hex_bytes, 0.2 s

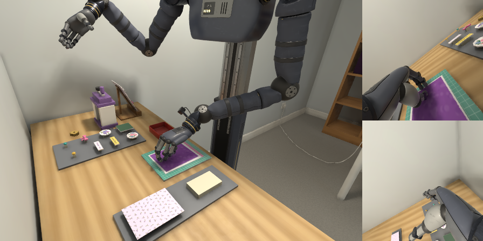R -382 48 785, 32 47 -82, -91 39 -13, 96, tips 15 -12 123, 21 106 124, 4 106 125, -13 107 122, -28 104 102. L -55 450 589, -31 93 -22, 75 38 55, 8, tips 14 -37 122, 24 -61 125, 6 -60 125, -10 -41 66, -22 -39 60. Base. Camera 477, 1 45 89, 100 -2 0

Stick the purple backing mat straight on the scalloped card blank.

8008008008008008000008008008008008008008008008008008008008008008008047FE801800800800DB980381280D800800800800800800800800800800800800800800800
